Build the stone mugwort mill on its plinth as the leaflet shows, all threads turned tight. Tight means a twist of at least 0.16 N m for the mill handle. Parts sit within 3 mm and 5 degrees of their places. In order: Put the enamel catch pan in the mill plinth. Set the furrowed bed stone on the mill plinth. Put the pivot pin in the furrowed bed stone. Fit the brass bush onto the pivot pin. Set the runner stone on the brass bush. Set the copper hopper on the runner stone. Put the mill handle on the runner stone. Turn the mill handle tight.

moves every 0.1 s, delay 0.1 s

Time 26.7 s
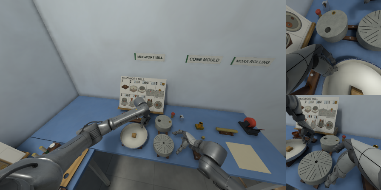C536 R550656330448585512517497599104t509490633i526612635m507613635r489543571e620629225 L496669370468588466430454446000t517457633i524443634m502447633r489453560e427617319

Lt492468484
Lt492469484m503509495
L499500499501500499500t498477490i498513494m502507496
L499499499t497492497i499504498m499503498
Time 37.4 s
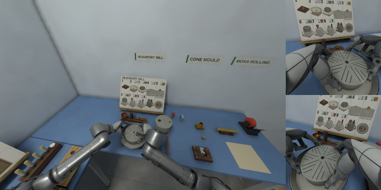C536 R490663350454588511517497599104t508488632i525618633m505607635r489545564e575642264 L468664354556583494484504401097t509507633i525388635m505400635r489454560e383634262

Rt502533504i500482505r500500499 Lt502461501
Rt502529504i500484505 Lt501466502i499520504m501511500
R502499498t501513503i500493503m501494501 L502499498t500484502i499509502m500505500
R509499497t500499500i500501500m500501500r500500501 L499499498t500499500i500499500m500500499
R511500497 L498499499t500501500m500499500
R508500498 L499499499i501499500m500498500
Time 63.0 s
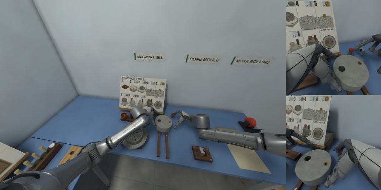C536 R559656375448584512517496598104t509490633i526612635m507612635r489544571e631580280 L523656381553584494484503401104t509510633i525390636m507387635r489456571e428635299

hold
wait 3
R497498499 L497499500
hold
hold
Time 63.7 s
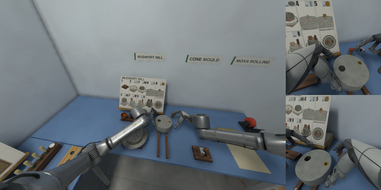C536 R558656375448584512517496598104t509490633i526612635m507612635r489544571e631580280 L522656381553584494484504401104t509510633i525390636m507387635r489456571e428635299

hold
R498505499 L499505499
R496512499 L500511499
R494518500 L500518498e502502497
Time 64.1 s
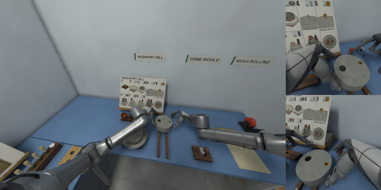C536 R558657375448584512517496598104t509490633i526612635m507612635r489544571e630581280 L522657381553584494484504401104t509510633i525390636m507387635r489456571e428635299

R492522500 L501522498e503503496
R491519500 L503520498e506503496
R493514499 L504514498
R496506500 L503506499
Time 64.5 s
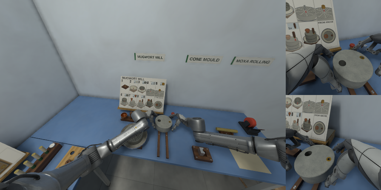C536 R555666375448584512517496598104t509490633i526612635m507612635r489544571e626590280 L523667381553584494483503401104t509510633i525390636m507387635r489456571e430637296

L501501499
R499499499 L499499499
hold
R499499499t501505501i500496501m500498500 L499499499t501497501i500499500m500502500
R495499500t501508501i500492501m500495500 L504499499t501493501i500503500m500505500
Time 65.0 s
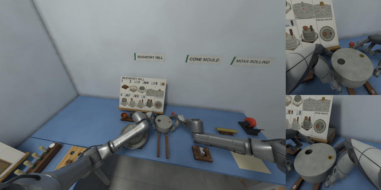C536 R554668375448584512517496598104t509490633i526612635m507612635r489544571e626591280 L524668380553584494484504401104t509510633i525390636m507387635r489456571e430637296

R490499501m500495500 L508499498i500503500m500505500
R487499501t501505500i500499500m500495500 L511499497i500504500m500505500
R485499500t500499500i501500501m500495500 L512498496t500497499i501499500m500505500
R482498500t500501501m500495500e491501510 L513498496t500501500m500505500
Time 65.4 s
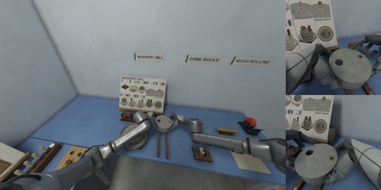C536 R552668376448585513518496598098t509494633i524611634m507606635r489544571e624592282 L527668380553585494484503401099t509507633i524390635m507394635r489456571e433637296

R482498501m500495500e491501510 L513498496t500498501m500505500
R485499500t501514502i502492502m501498500 L511498496t501488502i502509502m500502500
Rt502529504i502484504m501490500r500500498 Lt502470504i502515504m501508501r500500497
R488497498t502542503i502478505m501484500r500500497 L507497495t502458503i501522505m501516500
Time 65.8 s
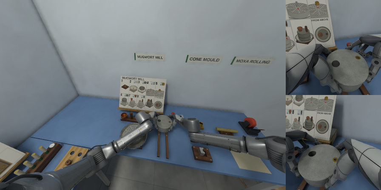C536 R550668377449585513518496598104t508487631i523615634m506605635r489544571e623591283 L529668380553585495484503401104t508513632i523386634m506396635r489456571e435637296

R488495499t503545502i502476505m501481500r500500497 L508495496t503455501i501524504m501518499r500500497
R488491499t503545502r500500497 L508492496t503456501i501524505m501518499r500500497
R488487499t503544501m501482499r500500497 L508487496t503456501r500500497
R487481499t502544501r500500497 L508480496t502456501r500500497
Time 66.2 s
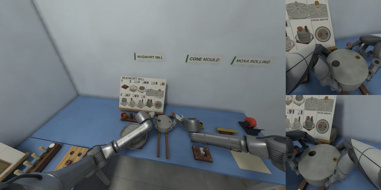C536 R550667376449585512518497598104t509489632i523614634m505604635r489544567e624590283 L529667379552585494484503401104t509510632i523385634m505396635r489456567e434637296

R487475498t502544501r500501497 L508474495t502457501r500499497
R487466498t502544501r500501497 L508466495t502457501r500499497
R487458499501499501500t502544501r500501497e502471511 L508458495t502457501r500499497
R482452497t502544501e501466513 L503452494t502457501
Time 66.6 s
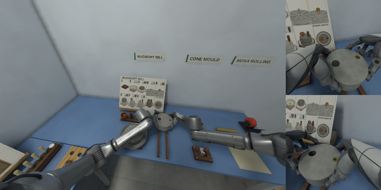C536 R550660376449585512518497598104t509489632i523615634m505605635r489545563e626585283 L529660379552585494484503401104t509510632i523385633m505395635r489455563e433636297

R474452493t502544501r500501498e499468513 L495452490t502457501r500499498
R461465487t502543501e492483515 L481465484t502457501
R449480482501498501500t502543501r500501499e485500517 L469481478500499498500t502457501r500499499
R443491479t502543501e480510519 L464491476t502457501
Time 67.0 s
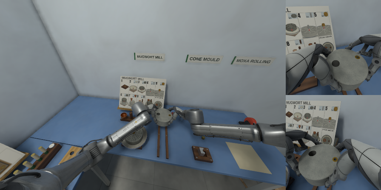C536 R543645373448585512517496598104t509490632i523615634m505605635r489546560e627573286 L523644377552585495484504401104t509510632i523385633m505395635r489454560e427634300

R443493479t502544501 L463493476500499499500t502457501
R443493479500498501500t502543501 L464494476500499499500t502457501e466502482
R444493478t502543501 L464495475t502457501
R444493478t502543501 L464494476t502457501
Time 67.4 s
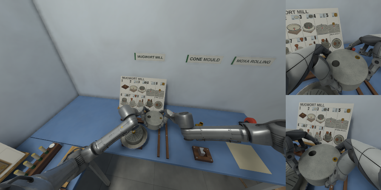C536 R523644364448585511515496599104t509489632i523615634m505605635r489546560e619579293 L502644367552585496486504401104t509510632i522385633m505395635r489454560e407636288

R444494478t502543501e467513523 L464494476500499499500t502457501
R445493479501498501500t502543501 L465494476t502457501
R446493479t502543501 L466495476t502457501
R450494480500499501500t502543501i502476505e464512519 L471495478500499499500t502457501
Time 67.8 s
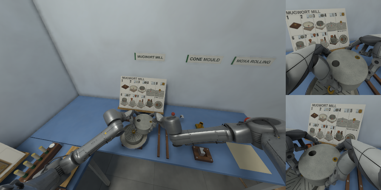C536 R506644357448585511514496599104t509489632i523615634m505605635r489546560e611583299 L485644360552585496487504401104t509510632i522385633m505395635r489454560e395635279

R456494483t502544501e466509517 L477495481t502457501
R465494487t502544501e473507513 L486496485t502457501
R474496490t502544501 L494498488t502457501
R482498494t502544501 L502499492t502457501
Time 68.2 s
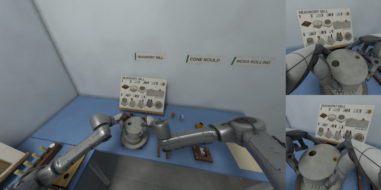C536 R491644351448585510513496599104t509489632i522615634m505605635r489546560e600588304 L471644353552585496488503401104t509510632i522385633m504395635r489454560e383631268

R487498496t502544501 L508499495t502457501
R490497497t502544501 Lt502457501
Rt502544501 Lt502457501
Rt502543501 L510495495t502457501
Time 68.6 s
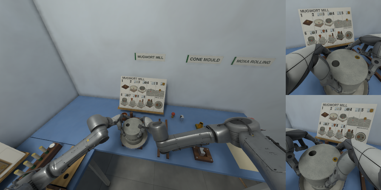C536 R490646350448585510513497599104t509489632i522615633m505605635r489546560e599590304 L469645353552585496488503401104t509510632i522385633m504395635r489454560e382631267

Rt502543501 Lt502457501
Rt502544501 Lt502457501
R491495498t502544501 L511497496500500498500t502457501
R491497498500500500500t502544501 L512499496t502457501
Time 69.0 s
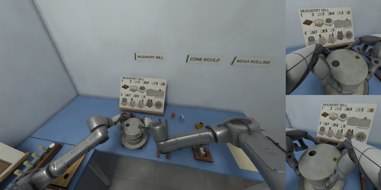C536 R490646350448585510513497599104t509489632i522615634m505605635r489546560e599590304 L469646352552585496488503401104t509510632i522385633m504395635r489454560e382631266

R491498498t502544501 L512500496500499498500t502457501
R491498498t502544501 L511499496t502457501
R491498497t502544501 L511499496500500498500t502457501
R491498497t502544501 L511499496t502457501
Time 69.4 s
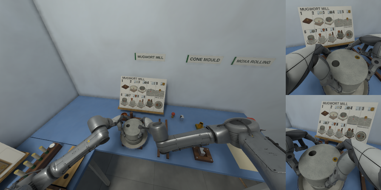C536 R490648350449585509512497599104t509489632i522615634m505605635r489546560e599590304 L469648352553585496488503401104t509510632i522385633m504395635r489454560e382632265

R490499497t502544501 L510500496t502457501
R490499497t502544501 L510500496t502457501
R490499497t502544501 L510499495t502457501
R490498497t502544501 L510499495t502457501
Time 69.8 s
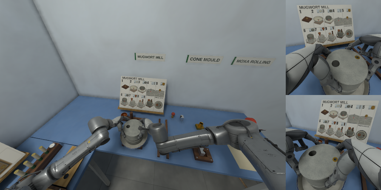C536 R490650350449585509513497599104t509489632i522615633m505605635r489546560e598592303 L469650352553585496488502401104t509510632i522385633m504395635r489454560e383633264

R490498497t502544501e491500505 L510500496t502457501
R490499497t502544501e490501505 L510500496t502457501
R489499498t502543501 L510499496t502457501
R490498498t502544501 L510499496t502457501
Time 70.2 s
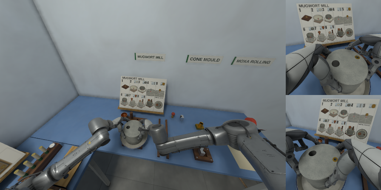C536 R490652350449585509513497599104t509489632i522615633m505605635r489546560e598593303 L469652352553585496488503401104t509510632i522385633m504395635r489454560e383633263

R490500498t502544501 L510501496t502457501
R490502498t502543501 L510503496t502457501
R490502498t502544501 Lt502457501
R500500500500500500500t502543501 L501499500500500500500t502457501
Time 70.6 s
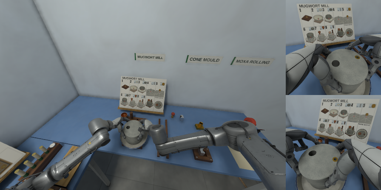C535 R490652351449585510513496599104t509490632i523615633m505605635r489546560e597594304 L469652353553584496488503401104t509510632i523385633m505395635r489454560e383633264

Rt502543501 Lt502457501
R498499500t502542501m501483499 Lt502458500
Rt502542500i499477504 L504500498t502458500
Rt502541500 Lt502458500
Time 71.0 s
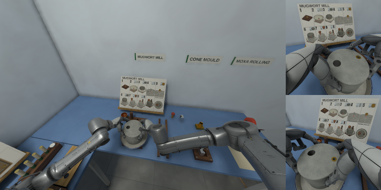C536 R491652351449585509512497599100t509492633i525614634m506602635r489546560e598593304 L468652353553585496488503401100t509508633i525387634m506398635r489454560e382633264

Rt502541500 Lt502459500
R497499499t502534502i499482504m501488500 Lt502466502i499518504m500512500
R501499498t500512502i500493502m500495500 L501499498t500488502i500507502m500505500
R505499498t500499500i501500500m500500501 L497499498t500501500i501500500m501500500
R505499498i500501500m500501500 L497500499i500499500m500499500
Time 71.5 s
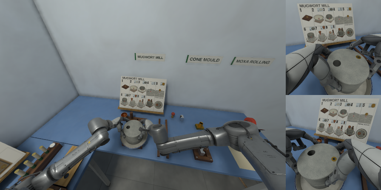C536 R491652350449585509512497599100t509492633i525614634m506602635r489546560e599593303 L468652353553585496488503401100t509508633i524386634m505398635r489454560e382633264

R504498498t500498500i500502500 L498499499
R506496498t500498500m500502500 L496495499t500502500i500499500m500497500
R509492497t500498500m500508500r500498504e508491499 L492491500t500502500i500499500m500496500
R512484497i500499501m501509500r500497507e511485500 L490484500i501500500m500494500r500501504
